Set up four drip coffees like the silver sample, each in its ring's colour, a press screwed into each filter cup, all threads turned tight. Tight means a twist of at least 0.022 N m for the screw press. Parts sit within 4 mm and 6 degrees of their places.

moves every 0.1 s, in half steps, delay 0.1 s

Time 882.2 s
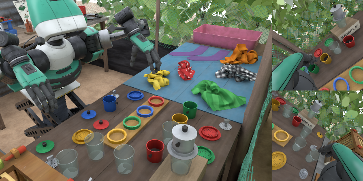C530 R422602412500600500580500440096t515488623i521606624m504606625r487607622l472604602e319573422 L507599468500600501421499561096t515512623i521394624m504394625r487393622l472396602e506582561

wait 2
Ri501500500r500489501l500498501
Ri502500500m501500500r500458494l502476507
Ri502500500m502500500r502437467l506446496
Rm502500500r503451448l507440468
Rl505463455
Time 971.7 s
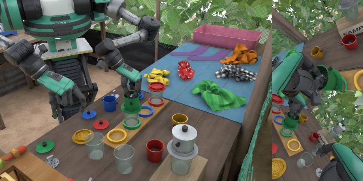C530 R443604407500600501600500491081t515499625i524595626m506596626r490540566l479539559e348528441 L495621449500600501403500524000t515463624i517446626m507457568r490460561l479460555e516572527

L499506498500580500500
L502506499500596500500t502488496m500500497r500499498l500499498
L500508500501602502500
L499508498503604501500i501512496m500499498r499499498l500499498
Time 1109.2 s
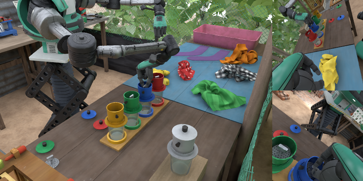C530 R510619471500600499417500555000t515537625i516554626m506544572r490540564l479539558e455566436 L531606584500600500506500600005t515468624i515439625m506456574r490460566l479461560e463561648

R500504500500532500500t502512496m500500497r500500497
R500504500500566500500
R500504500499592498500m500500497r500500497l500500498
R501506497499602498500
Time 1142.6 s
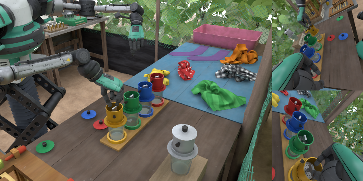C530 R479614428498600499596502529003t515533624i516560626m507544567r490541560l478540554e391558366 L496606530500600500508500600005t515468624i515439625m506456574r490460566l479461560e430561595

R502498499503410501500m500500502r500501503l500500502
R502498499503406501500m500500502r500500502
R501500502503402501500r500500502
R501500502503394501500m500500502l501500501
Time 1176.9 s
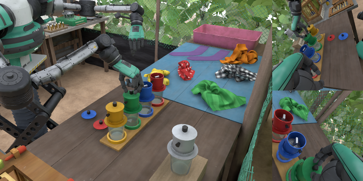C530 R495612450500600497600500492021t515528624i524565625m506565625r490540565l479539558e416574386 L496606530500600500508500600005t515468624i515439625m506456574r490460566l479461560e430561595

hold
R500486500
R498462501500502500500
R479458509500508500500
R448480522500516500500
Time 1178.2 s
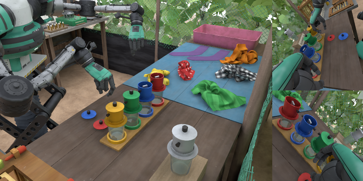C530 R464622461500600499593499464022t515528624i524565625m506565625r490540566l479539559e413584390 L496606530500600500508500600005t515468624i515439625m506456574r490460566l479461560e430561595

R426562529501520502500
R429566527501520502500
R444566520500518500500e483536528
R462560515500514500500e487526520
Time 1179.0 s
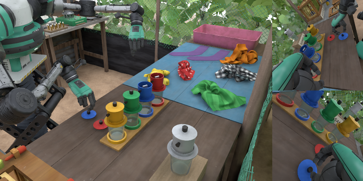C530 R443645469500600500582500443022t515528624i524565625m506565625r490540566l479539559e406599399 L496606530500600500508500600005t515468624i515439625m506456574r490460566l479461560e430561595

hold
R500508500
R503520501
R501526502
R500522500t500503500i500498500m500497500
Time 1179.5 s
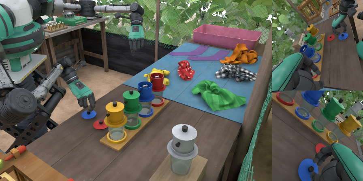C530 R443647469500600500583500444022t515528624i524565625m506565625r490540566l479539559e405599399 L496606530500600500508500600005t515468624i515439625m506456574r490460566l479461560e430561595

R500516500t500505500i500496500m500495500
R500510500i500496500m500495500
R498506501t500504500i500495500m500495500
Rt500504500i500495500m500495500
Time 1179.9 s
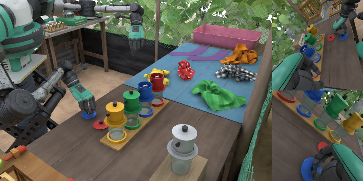C530 R444651469500600500583500444014t515532624i524562625m506561625r490540566l479539559e405600400 L496606530500600500508500600005t515468624i515439625m506456574r490460566l479461560e430561595

Rt500504500i500495500m500494500
Rt500502499i500499499m500499499
R502496499t501507498i499498499m500498498r500500499l500501499
R504474499500496500500t501512496i499497498m499496497r500500497l501500497
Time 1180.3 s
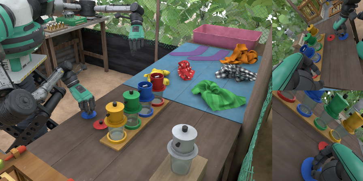C530 R443651469500600500583500444010t515533625i524558626m507557626r490540566l479539559e404600400 L496606530500600500508500600005t515468624i515439625m506456574r490460566l479461560e430561595

R512448500500494500500t501512496i499495498m499494497l501500497
R532430501501490502500t501512496i499494498r500500497l501501497e529474493
R555420500501484502500r500500497l501501497e541464493
R572422500498482501500e540462495
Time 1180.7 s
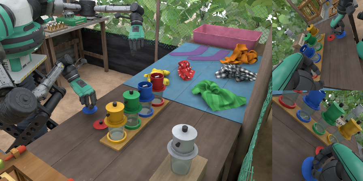C530 R447642469500600500585500447007t515536624i524559625m506557625r490540563l479539556e407597398 L496606530500600500508500600005t515468624i515439625m506456574r490460566l479461560e430561595

R579430501500482500500t501510497i498493498r500500497l500500498e538464499
R582434501500484500500e536464500
R584438500500484500500r500501497l500500498e535466503
R588438502502482499500e534464504
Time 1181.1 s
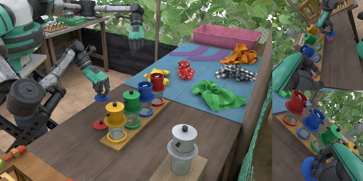C530 R463627469499600500591501459007t515536624i524559625m506557625r490540559l479540553e416589398 L496606530500600500508500600005t515468624i515439625m506456574r490460566l479461560e430561595

R587440501502482499500e533464507
R587440501502482499500r500501498l500501499e533464510
R588440499502484499500e532464512
R588440499502484499500
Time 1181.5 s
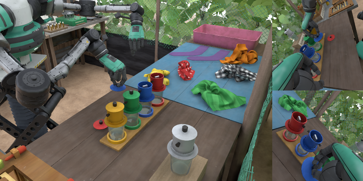C530 R482614470499600500596501472007t515536624i524559625m506557625r490541557l479540552e423581400 L496606530500600500508500600005t515468624i515439625m506456574r490460566l479461560e430561595

R587442501499482498500r500502499l500501499
R591454500499482498500
R588474499502484499500
R564510499502486499500
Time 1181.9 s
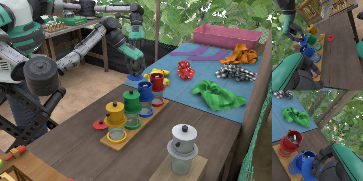C530 R501602470499600499599501484007t515536624i524559625m506557625r490543556l478542551e430574405 L496606530500600500508500600005t515468624i515439625m506456574r490460566l479461560e430561595

R533540500501488497500
R511536498
hold
hold
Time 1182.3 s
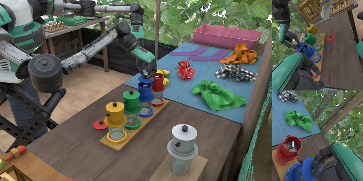C530 R510606470499600500600501493007t515536624i524559625m506557625r490543556l478542550e432574407 L497606530500600500508500600005t515468624i515439625m506456574r490460566l479461560e430561595

hold
hold
hold
R497510502499500498500
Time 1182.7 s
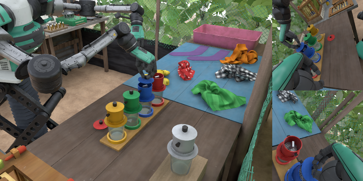C530 R510607470500600500600500493007t515536624i524559625m506557625r490543556l478542550e431574407 L496606530500600500508500600005t515468624i515439625m506456574r490460566l479461560e430561595

R492518503
R494522502501500497500m500496499e496504493
R497518499
R500514500500500500500
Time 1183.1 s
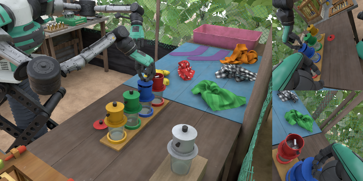C530 R509610471501600500600499493007t515536624i524559625m506557625r490543556l478542550e431575406 L496606530500600500508500600005t515468624i515439625m506456574r490460566l479461560e430561595

R500510500t500508498i499494498m500497499
R500506500t500503499i500498499m500499499
R500504500t500499500i500501500m500501500
Ri500502500
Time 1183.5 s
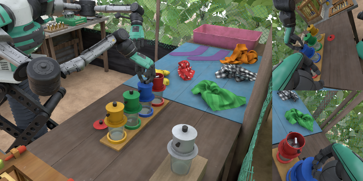C530 R510612471501600500600499493008t514535624i524559625m506557625r490543556l478542550e430576406 L496606530500600500508500600005t515468624i515439625m506456574r490460566l479461560e430561595

Rt500498500i500502500m500502500
Rt500498500i500502500m500503500
Rt500495500i500505500m500507500r500499501l500499501
Rt501496500i500504500r500499502l500499503
Rr500498506l501498506
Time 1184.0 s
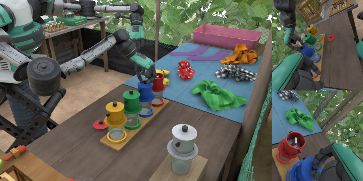C530 R510613471501600500600499493015t514532624i524563625m506561625r490543556l478541551e430576406 L496606530500600500508500600005t515468624i515439625m506456574r490460566l479461560e430561595

R499492498m501501500r500499504l500500504
R497468499t500499500r500497504l500500502
R487452502r500498503l500500502
R455466508r500499503
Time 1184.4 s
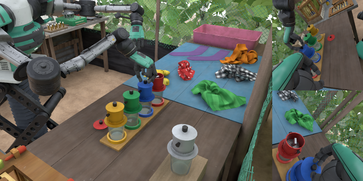C530 R509610471501600500600499493021t515529624i524565625m506565625r490540561l478540556e430575406 L496606530500600500508500600005t515468624i515439625m506456574r490460566l479461560e430561595

R423498510r500501504l501499504
R410528509
R411548506l500500501e466526470
R414560497499500503500e461526466
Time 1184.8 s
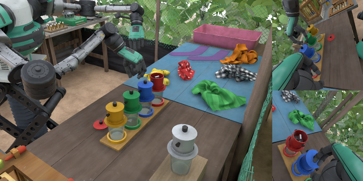C530 R496608472502600500600498492022t515528624i524565625m507565625r491540566l479539559e427578401 L496606530500600500508500600005t515468624i515439625m506456574r490460566l479461560e430561595

R416562486e455524460
R421564471
R427562457l501499501
R435560445
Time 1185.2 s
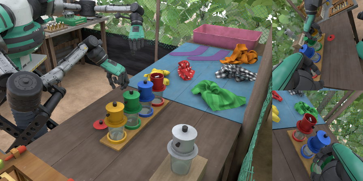C530 R478621469501600500600499492022t515528624i524565625m507565625r491540566l478540559e417583393 L496606530500600500508500600005t515468624i515439625m506456574r490460566l479461560e430561595

R442562437
R448564436
R453566443
R466562460
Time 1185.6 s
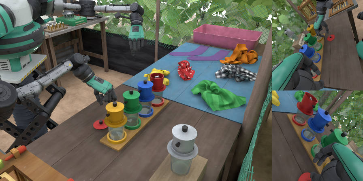C530 R465635456501600500600499492022t515528624i524565625m507565625r491540566l479539560e402583380 L496606530500600500508500600005t515468624i515439625m506456574r490460566l479461560e430561595

R480550477e478496488
R492528488
R499508496
hold
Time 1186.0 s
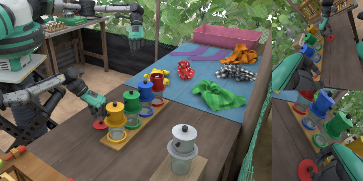C530 R460645450501600500600499492022t515528624i524565625m507565625r491540566l479539560e395581377 L496606530500600500508500600005t515468624i515439625m506456574r490460566l479461560e430561595

hold
R501510504
R502520506
R501524504
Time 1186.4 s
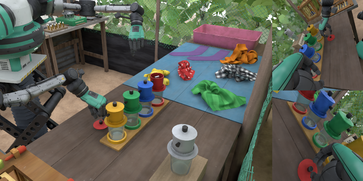C530 R460646450500600500600500492022t515528624i524565625m507565625r491540566l479539560e396582377 L496606530500600500508500600005t515468624i515439625m506456574r490460566l479461560e430561595

R500522500498500501500t500502500i500497500m500497500
R499516498t500504500i500495500m500495500
R500510500i500495500m500495500
R500504500t500504500i500495500m500495500
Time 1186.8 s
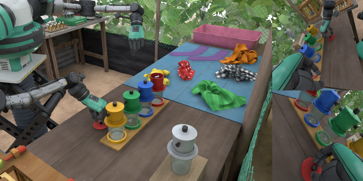C530 R461651451500600499600500492017t515530624i524563625m507562625r491540566l479539560e396584378 L496606530500600500508500600005t515468624i515439625m506456574r490460566l479461560e430561595

R500502500t500503500i500495500m500495500
R500500500t500504500i500495500m500495500
Rt500499500i500494500m500500499
Rt500504499i499498499m499498499l500500499
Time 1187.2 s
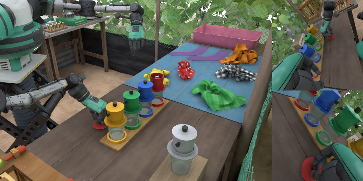C530 R461652451500600499600500492010t515532625i524557626m507557626r491540566l479539560e396584379 L496606530500600500508500600005t515468624i515439625m506456574r490460566l479461560e430561595

Rt501509497i499498498m499496498r499500498l500500498
Rt501511497r500500497l500500497
Rt501509498i499497499r500500497l501500497
Ri499496499m500495498r500500497
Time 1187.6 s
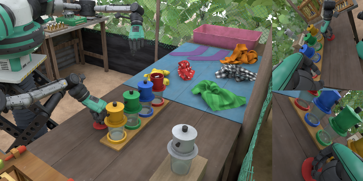C530 R461652451500600499600500492008t515534624i524557625m506557625r490540565l479539558e396584379 L496606530500600500508500600005t515468624i515439625m506456574r490460566l479461560e430561595

R500496500r500500497l501501497
R503480508500498500500r500500497
R508458519500496500500
R516444542500492500500r500500497l500500498
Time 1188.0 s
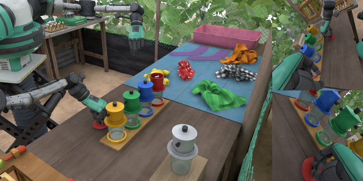C530 R461650451500600499600500493008t515534624i524556625m506557625r491540561l480540555e396584379 L496606530500600500508500600005t515468624i515439625m506456574r490460566l479461560e430561595

R525442567500488500500e551506531
R528446582501486502500
R530448586501486502500t500508497r499501498l500501499
R530448586502486499500
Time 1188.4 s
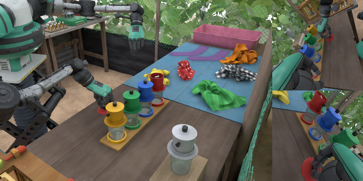C530 R465638464500600500600500501008t515534624i524556625m506557625r491540558l479540553e405585385 L496606530500600500508500600005t515468624i515439625m506456574r490460566l479461560e430561595

R532448585502486499500
R535448582500486500500r500501499l500501499e561496563
R542448578500486500500e561486563
R554446565502486499500
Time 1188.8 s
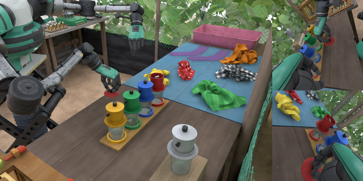C530 R472627482499600500599501511008t515534624i524556625m506557625r490541557l479541552e418587398 L496606530500600500508500600005t515468624i515439625m506456574r490460566l479461560e430561595

R568442549502486499500t499508498m500496498r500502499
R577442530502486499500t499509498m500495498
R583444517502486499500t500510497i499495498
R589446504502486499500t500512496m500494497
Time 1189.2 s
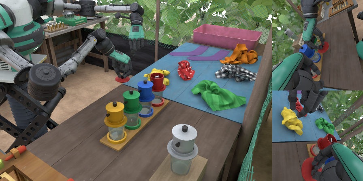C530 R486615494499600500598501522008t515534624i524556625m506557625r490543556l478541551e429581409 L496606530500600500508500600005t515468624i515439625m506456574r490460566l479461560e430561595

R592446497502486499500
R591450493501486497500
R590452488501486497500t500511497e528456527
R594468486502488499500e525458534
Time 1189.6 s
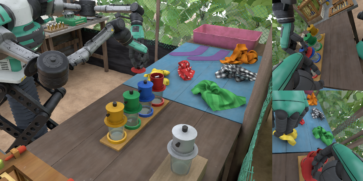C530 R505604494499600500595501532007t515534624i524556625m506557625r490543556l478541551e435573416 L496606530500600500508500600005t515468624i515439625m506456574r490460566l479461560e430561595

R592486487502488499500
R568518491501488497500
R537542495501490497500
R514538496
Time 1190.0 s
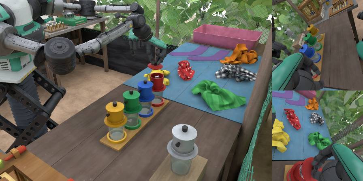C530 R523601493499600501591500542007t515534624i524556625m506557625r490543556l478541551e440566424 L497606530500600500508500600005t515468624i515439625m506456574r490460566l479461560e430561595

hold
hold
hold
R497510502494500499500
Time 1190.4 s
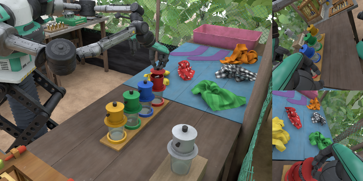C530 R525606492500600501590500544007t515534624i524556625m506557625r490543556l478541551e439568425 L496606530500600500508500600005t515468624i515439625m506456574r490460566l479461560e430561595

R495518503492500498500
R495522503
R498520501497500499500
R500516500
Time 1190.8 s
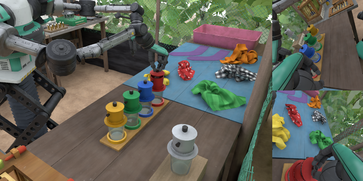C530 R524609493501600497590501543007t515534624i524556625m506557625r490543556l478541551e439569426 L496606530500600500508500600005t515468624i515439625m506456574r490460566l479461560e430561595

R500510500t500508497i499496499m500495498
R500506500t500503499i500499499m500498499
R500504500t500499500i500501500m500501500
Rt500499500
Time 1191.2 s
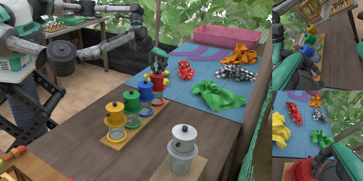C530 R524612493501600497590501543008t515534624i524556625m507557625r490543556l478541551e439570427 L496606530500600500508500600005t515468624i515439625m506456574r490460566l479461560e430561595

Rt500498500i500502500m500502500
Rt500498500i500503500m500502500
Rt500495500i500507500m500507500r500499501l500499501
Rt500496500m500506500r500499502l501498503
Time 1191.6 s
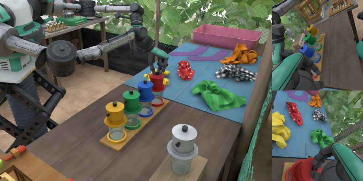C530 R524612493501600497590501543013t515531624i524559625m507560625r490543556l478541551e439570427 L496606530500600500508500600005t515468624i515439625m506456574r490460566l479461560e430561595

Rt500498500m500504500r500498506l500498505
R498488497r500499504 L499498513t500505500i499495500
R497464492l500500502 L500498536t500511500i499489500
R490452473t500496500i499505500m500505500r500498503l501500502 L500498558t500515500i500485500
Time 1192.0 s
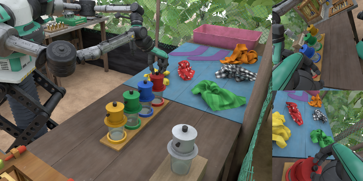C530 R524611492501600497590501543022t515528624i524565625m507566626r490541561l478539555e439570426 L496606531500600500508500600006t515469624i515438625m506456574r490460566l479461560e430561596

R474458438t500490500i499511500m500510500r500498503 L498498566t500517500i500483500
R464468409t500485500i500515500m500515500r500499503e473502405 L498498552t500518500i500483500
R459476398503500501500t500483500i500517500m500516500l500500502e466502400 L499498524t500518500i500483500
R459482398t500482500i500517500m500517500r500501501 Lt500518500i500483500
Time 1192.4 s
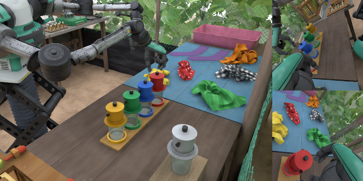C530 R520603481502600497590500543041t515519624i524575625m507576626r490539564l479539557e436569414 L496605544500600500508500600036t515488625i515418626m506456574r490460566l479461560e426560600

R459486398t501482500i500517500m500517500r500501501l500500502 Lt500517498i500483498
R459486398t501482499i500515500m500517499r500501501 L500500500t500512498i500489498
R459484398t500486499i500510500m500514500
R459484398502500503500i500506500
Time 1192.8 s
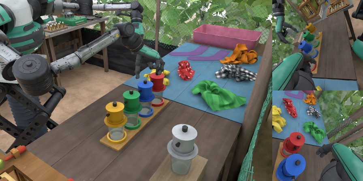C530 R511599459502600498590499543087t515496624i524598625m507598626r490540565l479539560e426570394 L496605544500600500508500600068t515510624i515396624m506456574r490460566l479461560e425560600

R459484398i500505499
R459486398i500503499
R460484399e435474442
R460484399
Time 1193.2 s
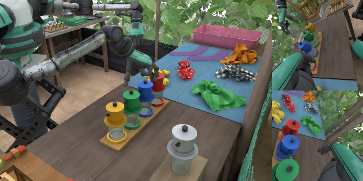C530 R503596437501600499590500543096t515488623i524605624m507606626r490540566l479539560e413568380 L496605544500600500508500600072t515512623i515395624m506456574r490460566l479461560e425560600

R460484399
R459484398501500502500
R459484398
R460484399
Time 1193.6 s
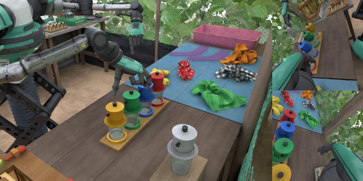C530 R495593415501600499590500543096t515488623i524606624m507606626r490540566l479539560e398562369 L496605544500600500508500600072t515512623i515395624m506456574r490460566l479461560e425560600

R460484399501500502500
R465484406
R470488422
R479492447500500500500
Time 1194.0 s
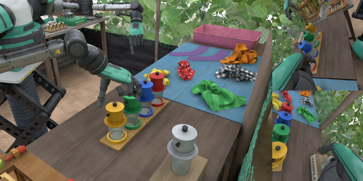C530 R486590393500600500590500543096t515488623i524606624m507606626r490540566l479539560e384554364 L496605544500600500508500600072t515512623i515395624m506456574r490460566l479461560e425560600

R491496475
hold
hold
hold
